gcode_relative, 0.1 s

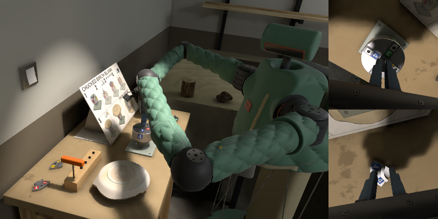R 577 -343 22, 0 0 -100, -40 -92 0, 26. L 648 -62 133, 0 0 -100, -2 -100 0, 8. Camera 823 977 739, -22 -87 -45, -98 20 10

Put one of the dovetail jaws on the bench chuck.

T1 G91 G1 X-0.4 Y0.1 Z-0.3
T2 G91 G1 X0.1 Y-0.1 Z-1.8 A0.0 B0.0 C0.0 S0.0
